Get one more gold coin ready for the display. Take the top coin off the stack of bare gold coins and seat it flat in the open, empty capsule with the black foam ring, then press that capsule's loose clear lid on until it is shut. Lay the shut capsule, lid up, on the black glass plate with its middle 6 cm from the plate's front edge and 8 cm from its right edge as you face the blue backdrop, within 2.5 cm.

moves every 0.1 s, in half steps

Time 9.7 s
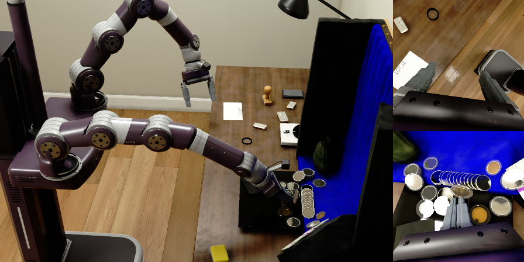C536 R578816585565574516524500403004e475747579 L505801702519590461410500457094e451698704

hold
R494498501
R492500501
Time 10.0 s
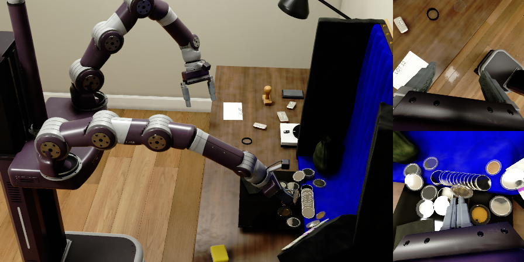C536 R577816585566574516524500403004e475747580 L505801702519590461410500457094e451698704

R488500500
R486500499
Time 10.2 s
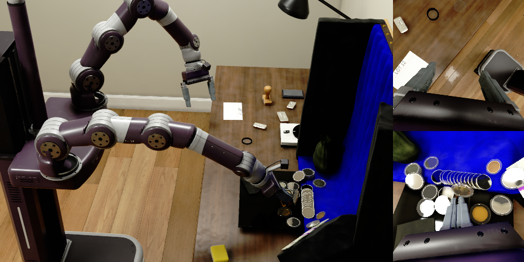C536 R577816585566574516524500403004e475745580 L505801702519590461410500457094e451698704

R486502499
R486500501
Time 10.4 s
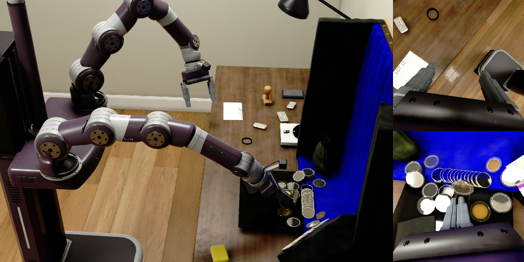C536 R575816585566574516524500403004e474744580 L505801702519590461410500457094e451698704

R492494500498500502500
R498490498498502502532
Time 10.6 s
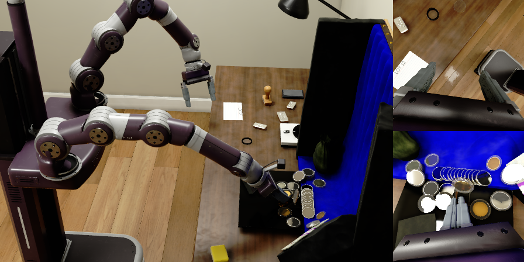C536 R575816585565574516524500403004e474743580 L505801702519590461410500457094e452698704

R500490500
R500490500500500500500
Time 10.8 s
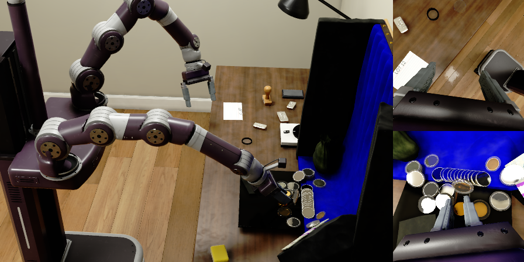C536 R575815585565575515523499403036e474742580 L505801702519590461410500457094e451698703

hold
hold
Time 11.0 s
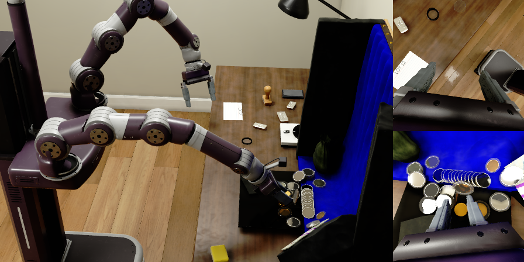C536 R575814585565575515523499403036e474742580 L505801702519590461410500457094e451698704

hold
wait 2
R500504500502500500500
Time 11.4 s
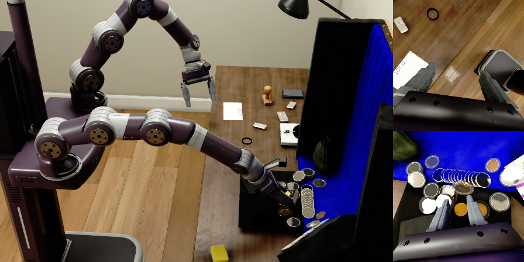C536 R575814585565575515523499403036e474742580 L505801702519590461410500457094e451698704

R500508500502498500500
R500508500
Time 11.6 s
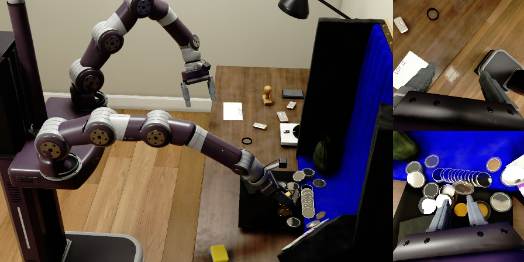C536 R575815585565575516524500403036e474744580 L505801702519590461410500457094e451698704

R498506498
hold
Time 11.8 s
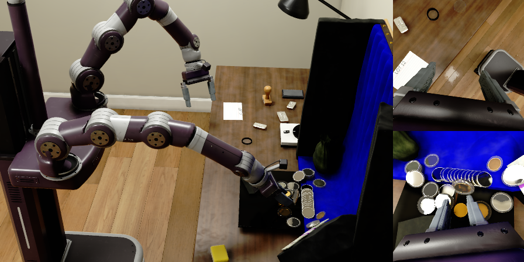C536 R576816585565575516524500403036e475745580 L505801702519590461410500457094e451698704

hold
R498498500
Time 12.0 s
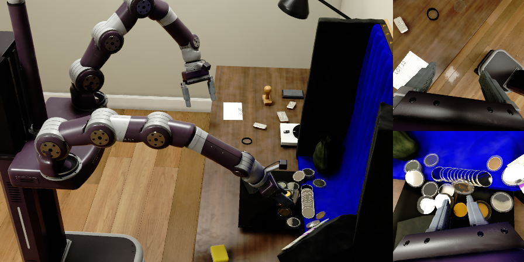C536 R575816585565574516524500403036e475745580 L505801702519590461410500457094e451698704

R498498500
hold
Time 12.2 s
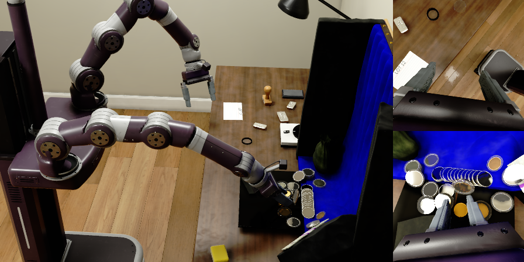C536 R576817585565574516524500403036e475745580 L505801702519590461410500457094e451698704

R498498498502500500491
hold
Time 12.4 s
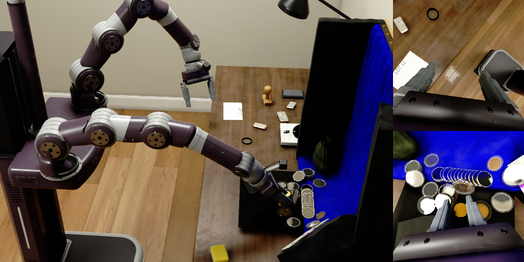C536 R576816585565574516524501403028e475745580 L505801702519590461410500457094e451698704

hold
hold
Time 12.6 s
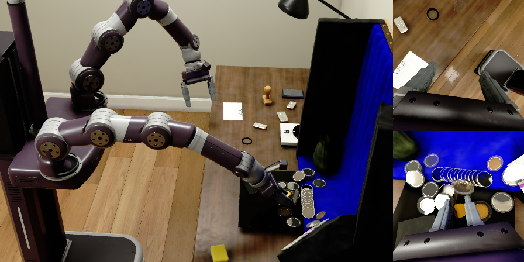C536 R576816585565574517524501403028e475745579 L505801702519590461410500457094e451698704

hold
hold
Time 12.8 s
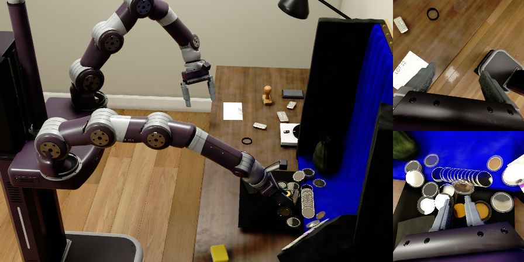C536 R576816585565574517524501403028e475745579 L505801702519590461410500457094e451698704

hold
hold
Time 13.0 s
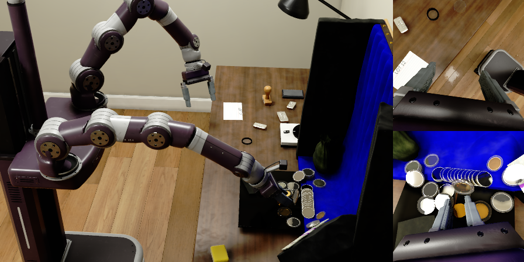C536 R576816585565574517524501403028e475745579 L505801702519590461410500457094e451698704

hold
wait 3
R489482508498500498500
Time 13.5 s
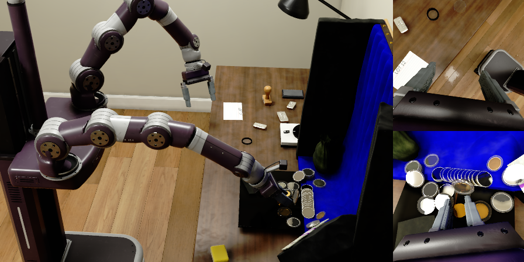C536 R575816585565574517524501403028e475745579 L505801702519590461410500457094e451698704

R483466519
R479458549498496500500
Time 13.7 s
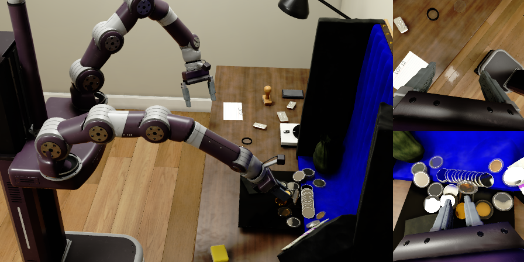C536 R574812588565574516524500403027e473740581 L505801702519590461410500457094e451698704

R476466570500492500500
R483480552500494500500
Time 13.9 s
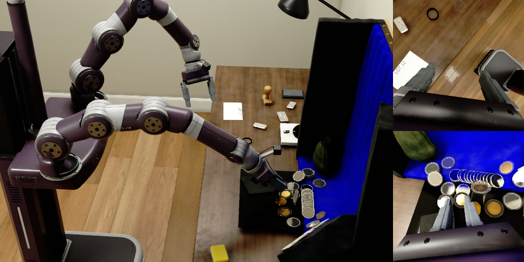C536 R571809596565574518527499404027e472735584 L505801702519590461410500457094e451698704

hold
hold
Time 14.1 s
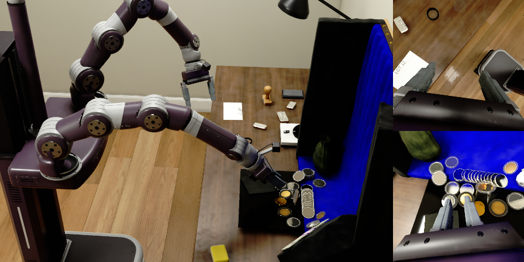C536 R571809597565574518527499404027e472734586 L505801702519590461410500457094e452698704

hold
R499502484500502500505
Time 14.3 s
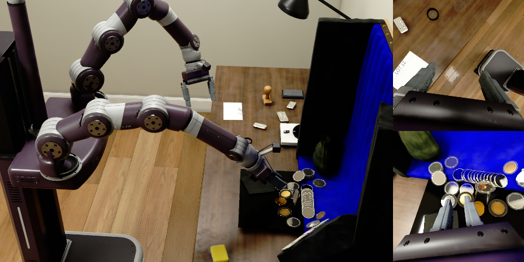C536 R571809596565574518527500404027e472734585 L505801702519590461410500457094e452698703

R502508469500504500510
R504514458502504500500
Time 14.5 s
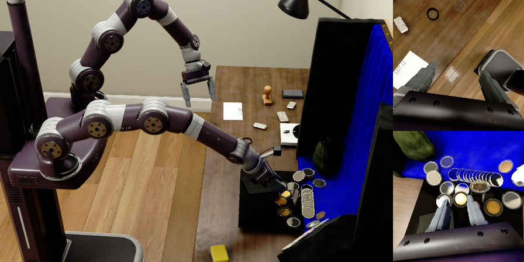C536 R572811593565574517526500403037e472735584 L505801702519590461410500457094e451698704

R504516457502504500500
R504518465
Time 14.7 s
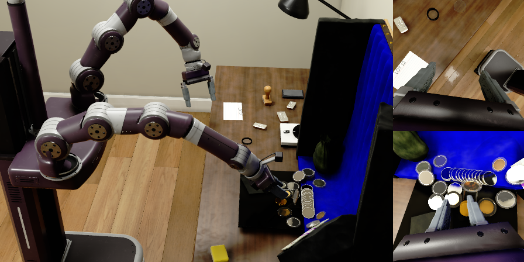C536 R573813588565574517524500403037e473737582 L505801702519590461410500457094e451698704

R502514479
R498508490
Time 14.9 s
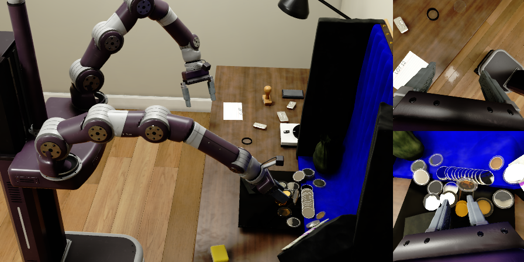C536 R573814587565574517524500403037e473740580 L505801702519590461410500457094e451698704

hold
R498498498
hold
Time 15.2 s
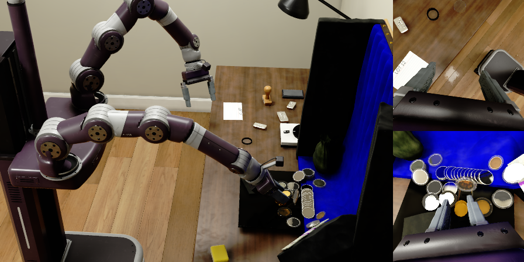C536 R573814586565574516524500403037e473740580 L505801702519590461410500457094e451698704

hold
R500504498500502500500
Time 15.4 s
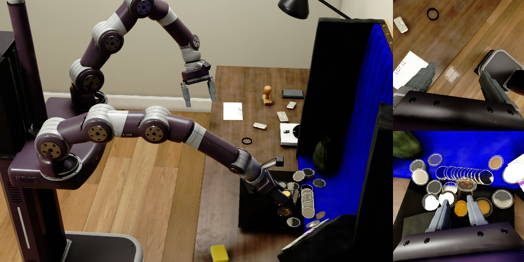C536 R573814586565574516524500403037e473740580 L505801702519590461410500457094e451698704

R500508498
R500510498498500500500
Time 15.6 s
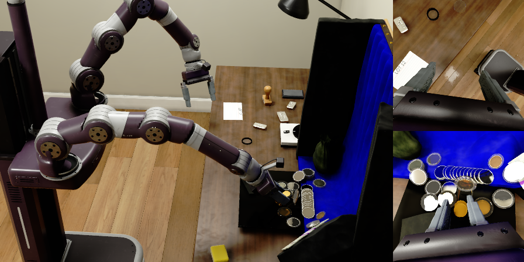C536 R573816586565574516523500403037e474741580 L505801702519590461410500457094e451698704

R498506498
R498502500500500500500
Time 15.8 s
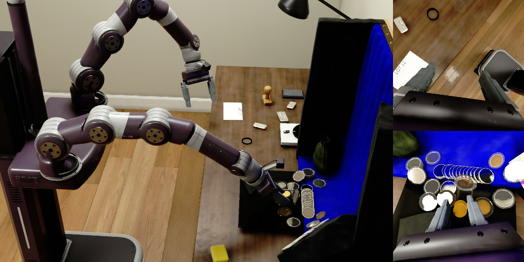C536 R574817586565575515524500403037e474742580 L505801702519590461410500457094e451698704

hold
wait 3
R497496496
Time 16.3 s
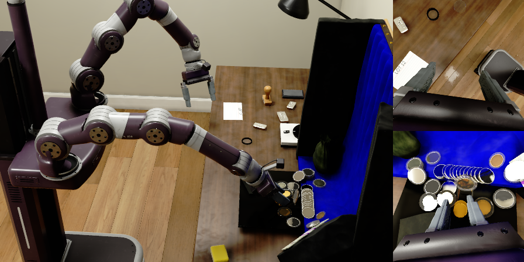C536 R574817586565575516524500403037e474742580 L505801702519590461410500457094e451698704

hold
hold
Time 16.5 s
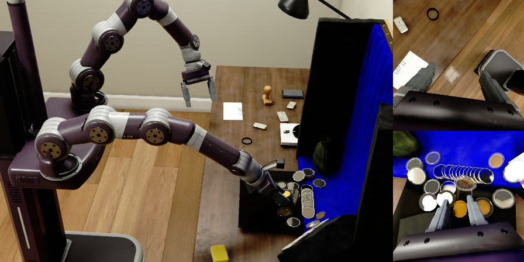C536 R574816586565575516524500403037e474742580 L505801702519590461410500457094e451698704

hold
R496498501500500500490
hold
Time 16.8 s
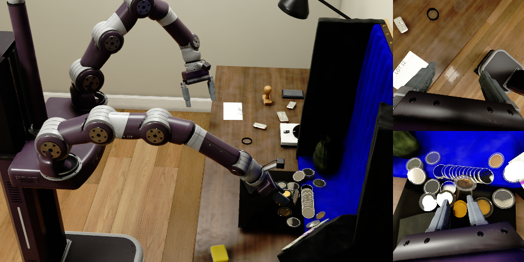C536 R574816586565575515524500403032e474742580 L505801702519590461410500457094e451698704

hold
R498498498
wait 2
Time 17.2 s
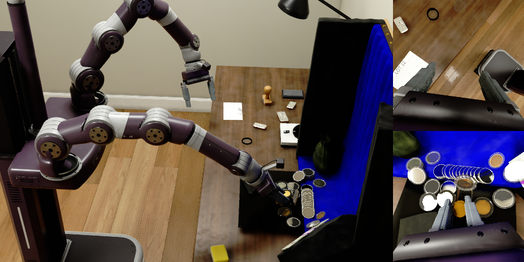C536 R573816586565575515524500403028e474742580 L505801702519590461410500457094e451698704

R498494498
R498488498
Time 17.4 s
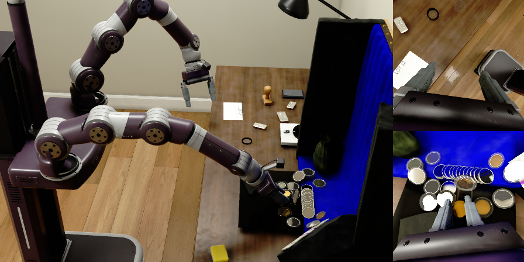C536 R574816586565575515524500403028e474742580 L505801702519590461410500457094e451698704

R496480499
R494478499
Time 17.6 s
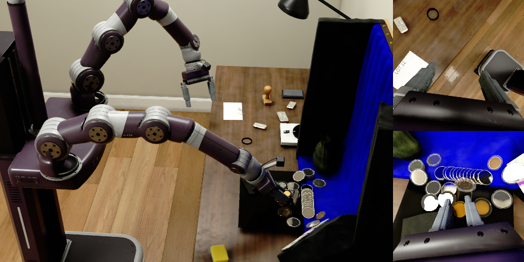C536 R573814586565575515523500403028e473740580 L505801702519590461410500457094e451698704

R494484499
hold
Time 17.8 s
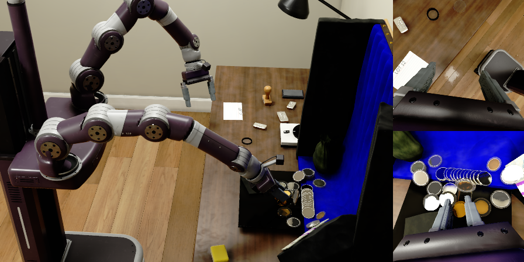C536 R573813586565575515523500403028e473739580 L505801702519590461410500457094e451698704

hold
hold
R494490513500498500500
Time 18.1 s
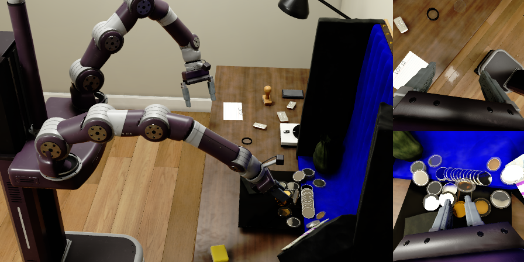C536 R573813586565575516524500403028e473739580 L505801702519590461410500457094e451698704

R490480532500496500500
R484476554500494500500
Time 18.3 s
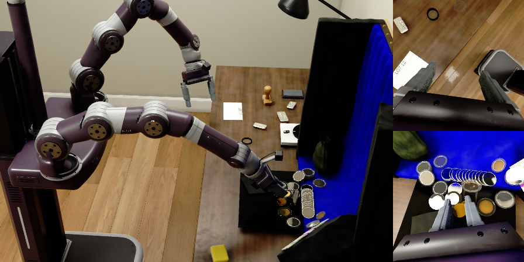C536 R572811589565575516525500403028e473736582 L505801701519590461410500457094e451698704

R481476575502490500500
R477482592502484500500
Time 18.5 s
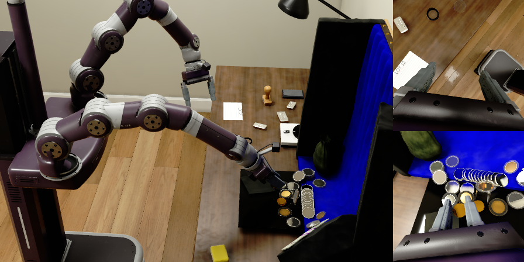C536 R570808599564574520529500404028e472733585 L505801702519590461410500457094e451698704

R475490604500480500500
R472496611500478500500
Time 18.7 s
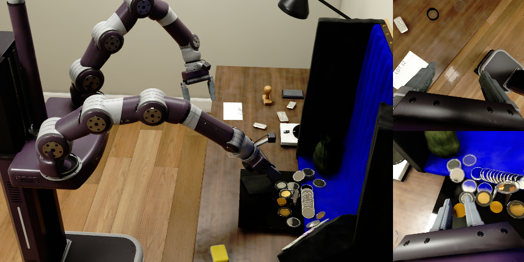C536 R567808611562574524537500407028e470731590 L505801702519590461410500457094e451698704

R472498613500478500500
R472498611502480500500
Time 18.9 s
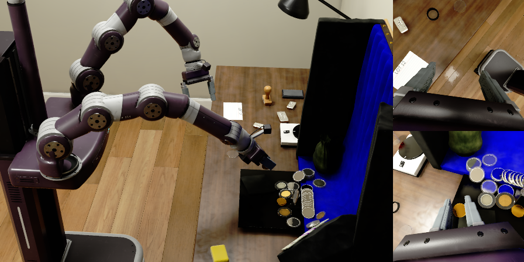C536 R564808623560574529544499410028e469730595 L505801702519590461410500457094e452698703

R472496609502480500500
R472496609500478500500
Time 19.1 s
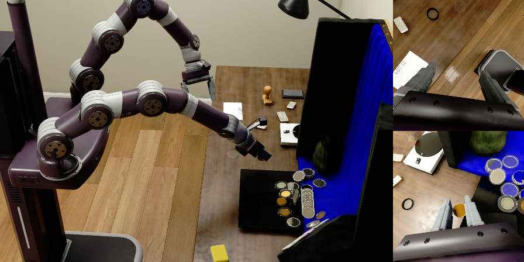C536 R561808635558574533550500413028e468730600 L505801702519590461410500457094e451698703

R472498611500478500500
R474498611502478502500
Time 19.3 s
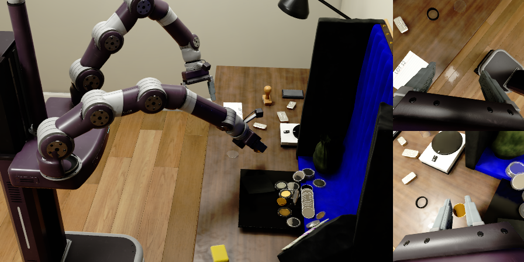C536 R558808647555575538557500418028e468731606 L505801702519590461410500457094e451698703

R474498611502478502500
R473508607502480500500
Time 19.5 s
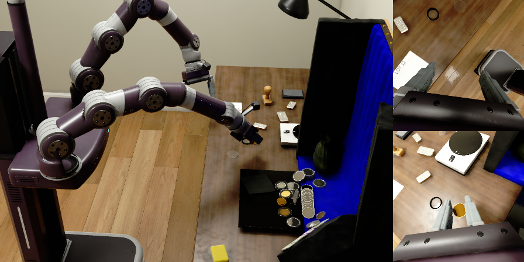C536 R555808659551575542563500423028e467733611 L505801702519590461410500457094e451698703

R474522601502480498500
R477538584500486500500
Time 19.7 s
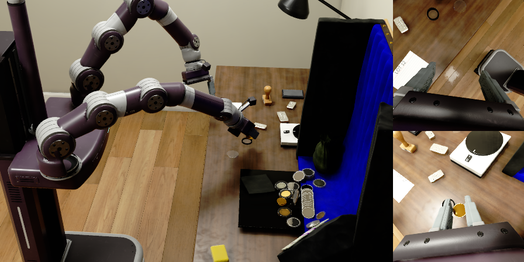C536 R552811669549575546568500427028e467737615 L505801702519590461410500457094e451698703

R484548564500492500500
R490544543502496500500
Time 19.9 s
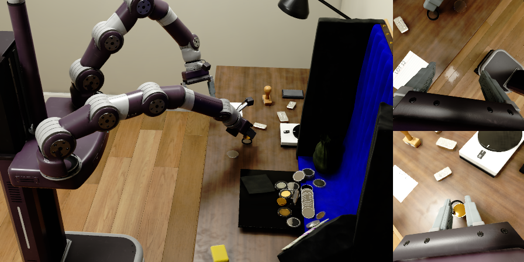C536 R551817676547575546570500429028e467743619 L505801702519590461410500457094e451698703

R492534524
R496518509502498498500
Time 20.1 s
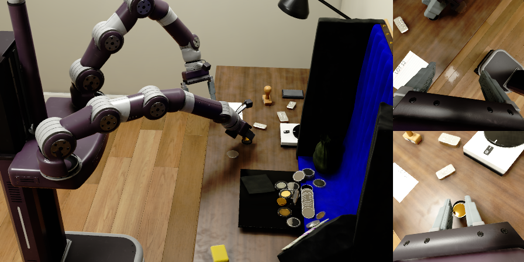C536 R550820678547575547570500429028e467747621 L505801702519590461410500457094e451698703

hold
hold
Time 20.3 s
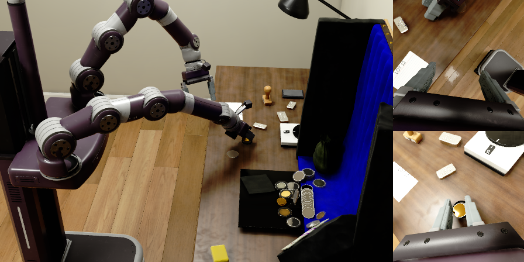C536 R550821678547574547571500429028e467748621 L505801702519590461410500457094e451698703

hold
hold
R498496498
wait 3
R499498496
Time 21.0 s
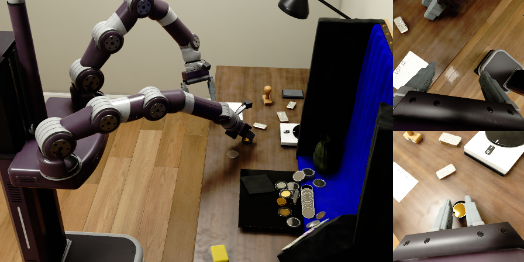C536 R550820678547574547571500429028e467748621 L505801702519590461410500457094e451698703

R501500496
R502502498
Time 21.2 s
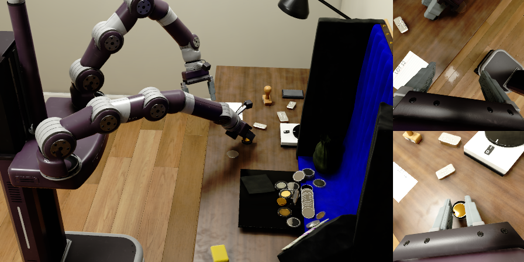C536 R551821678547574547571500429028e467749621 L505801702519590461410500457094e451698703

R502502498
R500504498
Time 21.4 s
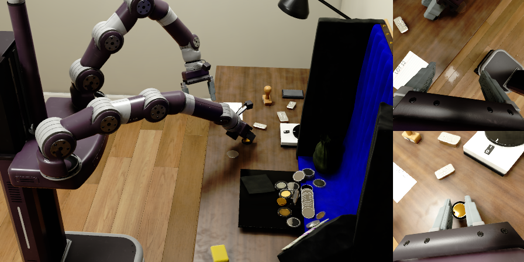C536 R551821678547574547571500429028e467750621 L505801702519590461410500457094e451698703

R498502498
R496502499
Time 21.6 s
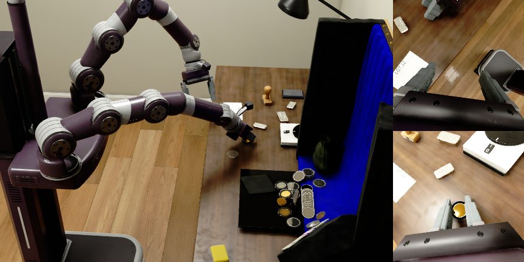C536 R551822678547574547571500429028e467751621 L505801702519590461410500457094e451698703

R498502498
R498502498
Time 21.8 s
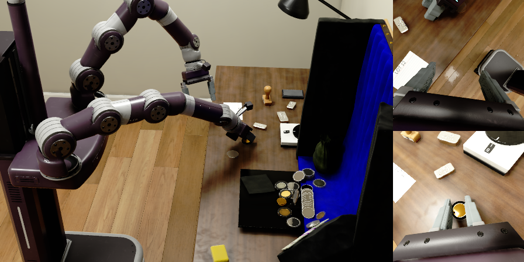C536 R551822678547574547571500429028e467751621 L505801702519590461410500457094e451698703

R498498498
hold
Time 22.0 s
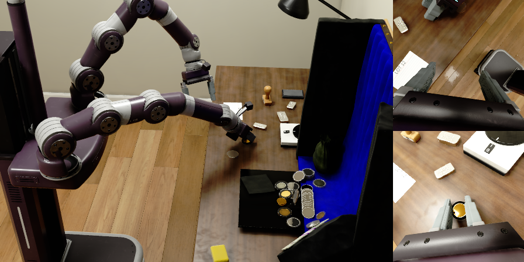C536 R551822678547574547571500429028e467751621 L505801702519590461410500457094e452698703

hold
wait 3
R497498496500500500506
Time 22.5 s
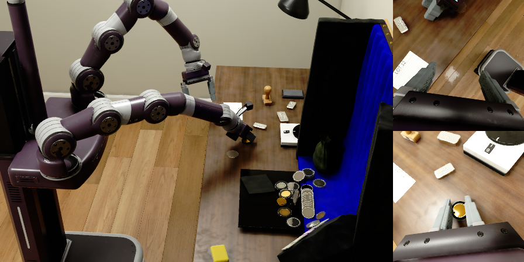C536 R551822678547574547571500429028e467751621 L505801702519590461410500457094e451698703

hold
hold
